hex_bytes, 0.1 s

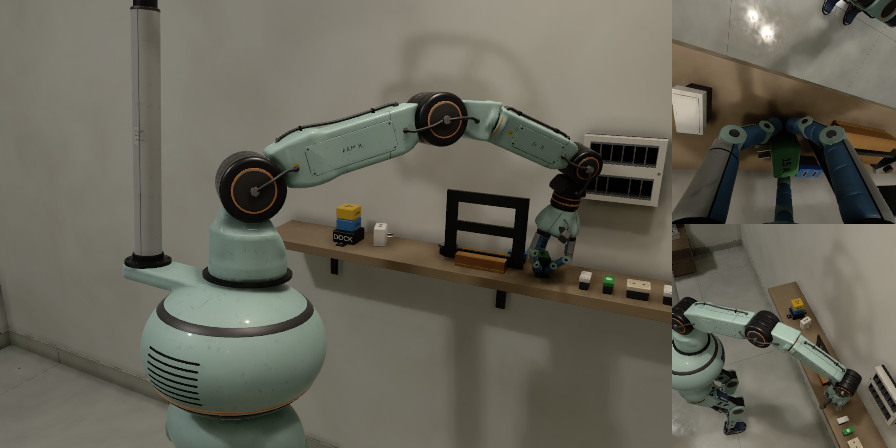R 471 501 1248, -16 98 12, -74 -19 64, 41, tips 0 -12 147, 10 6 146, -54 31 148. Base. Camera 533, 0 30 95, 100 1 0

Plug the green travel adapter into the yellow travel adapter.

800800800800800800D518008008008008008008317DB7EF800800800
